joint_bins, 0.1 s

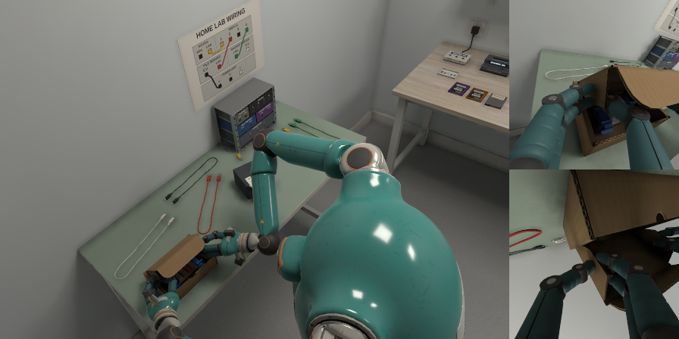R joints 83 41 -111 123 -13 -96 47, 490 -90 90, 96 8 -27, -1 97 23, 0, tips 0 -6 144, 12 10 147, -12 9 147. L joints 24 8 -1 101 56 -56 58, 555 62 91, 63 -72 -28, -69 -69 22, 0, tips 0 10 146, 12 -6 146, -12 -7 147. Torso joints 474. Base. Camera 12 481 1077, 30 -65 -70, -94 -32 -9

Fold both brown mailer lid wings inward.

128 128 128 128 128 128 128 0 128 128 128 128 127 128 128 128 128 128 128 128 128 128 128 128 0 128 128 128 128 128 128 128 128 128 128 128 128 128
